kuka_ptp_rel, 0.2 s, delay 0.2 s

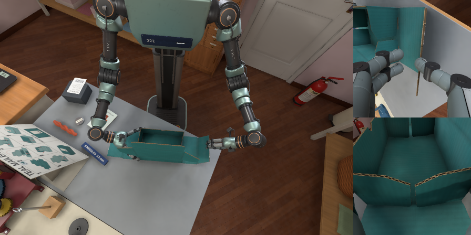R joints 17 10 62 77 -88 -11, 503 -113 47, 3 92 -39, 100 -3 0, 126, tips 0 -86 138, 12 87 137, -12 86 139. L joints 21 25 71 69 -99 -95, 509 262 86, -2 -72 -69, 2 69 -72, 15, tips 0 12 143, 12 -20 146, -12 -20 146. Torso joints 771. Base. Camera 755 36 914, -44 4 -90, -4 100 7

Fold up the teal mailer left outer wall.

L: PTP_REL {A1 -0.13, A2 -0.14, A3 1.61, A4 0.13, A5 -0.44, A6 1.45}
L: GRIP(21.9)
L: SET_thumb({thumb_x 0.0, thumb_y 4.2, thumb_z 1.0})
